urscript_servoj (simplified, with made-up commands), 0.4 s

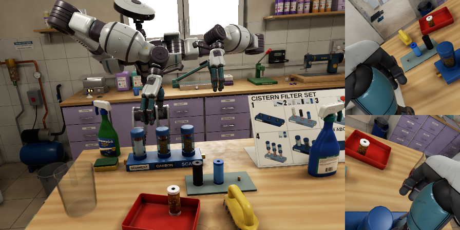R joints 134 11 -118 106 75 -80 122, 670 91 217, 0 1 -100, 89 -45 0, 68, tips 21 14 153, 30 102 155, 6 102 155. L joints 136 91 -105 138 71 -74 51, 506 369 293, 0 -1 -100, -100 -2 0, 46, tips 21 -25 153, 30 -91 155, 6 -91 154. Torso joints 512. Base. Camera 1613 165 522, -95 0 -31, 2 100 -7
right: servoj([2.3303, 0.1926, -2.0583, 1.8527, 1.3073, -1.3898, 2.1377])
right: rq_move(109)
right: set_thumb([0.021, 0.014, 0.153])
right: set_index([0.030, 0.102, 0.155])
right: set_middle([0.006, 0.102, 0.155])
left: servoj([2.3700, 1.5886, -1.8370, 2.4147, 1.2380, -1.2883, 0.8921])
left: rq_move(157)
left: set_thumb([0.021, -0.025, 0.153])
left: set_index([0.030, -0.091, 0.155])
left: set_middle([0.006, -0.091, 0.154])
set_torso([0.512])
set_base([0.000, 0.000, 0.0000])

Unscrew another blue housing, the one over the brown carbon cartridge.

right: servoj([2.2655, 0.0454, -2.0060, 1.6192, 1.5756, -1.6940, 2.5287])
right: set_thumb([0.020, 0.013, 0.153])
left: servoj([2.3750, 1.5879, -1.8315, 2.4157, 1.2421, -1.2916, 0.8926])
left: set_thumb([0.021, -0.024, 0.153])
set_torso([0.511])
set_base([0.000, 0.000, -0.0001])
